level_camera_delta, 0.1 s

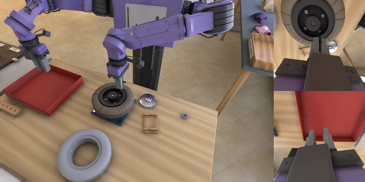R -429 466 573, 0 100 0, -98 0 21, 25. L -65 484 485, 0 100 0, 39 0 92, 8. Base. Camera 637, 1 73 68, 100 -2 0

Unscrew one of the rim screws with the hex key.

R500500500 L498500498500582500492 B500500500
